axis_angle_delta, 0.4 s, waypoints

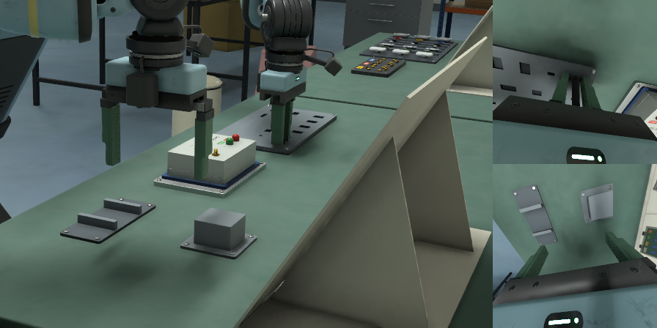R 610 -275 109, 1 0 -100, 100 5 1, 110. L 574 212 22, 1 0 -100, 5 -100 0, 24. Base. Camera 1104 -1095 412, -39 87 -30, 90 43 5

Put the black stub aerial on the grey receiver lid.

right position: 0.0 -0.1 0.0; rotation: -0.61 0.66 0.45 0.3
left position: 0.0 0.0 0.1; gripper: 0.0
base: 0.0 0.0 0.0
